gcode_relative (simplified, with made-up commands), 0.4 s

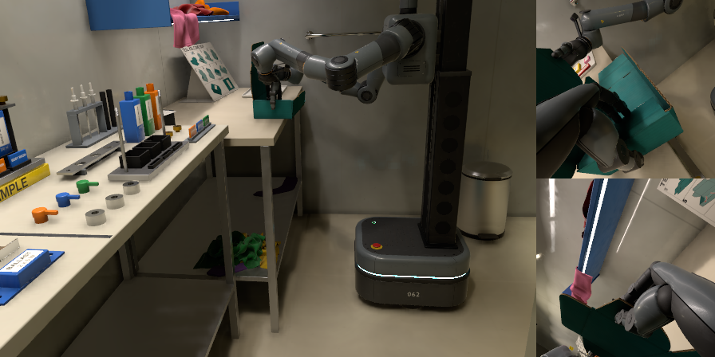R 626 -158 975, 2 98 21, 100 -3 5, 0, tips 17 37 123, 24 50 125, 6 50 124, -13 49 121. L 553 92 858, 0 -3 -100, 4 100 -3, 58, tips 17 -10 124, 27 -83 125, 6 -85 125, -16 -83 121. Base. Camera 263 1885 1187, 17 -93 -33, -98 -16 -5

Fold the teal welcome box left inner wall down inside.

T1 G91 G1 X0.0 Y0.0 Z0.0 A0.0 B0.0 C0.0 S0.1
T1 M100 (thumb) 1.1 0.9 -0.4
T1 M100 (middle) 0.0 1.1 1.0
T2 G91 G1 X1.1 Y-0.6 Z-4.2 A0.0 B0.0 C0.0 S51.6
T2 M100 (thumb) -0.1 -6.1 0.0
T2 M100 (ring) 0.3 6.8 0.0
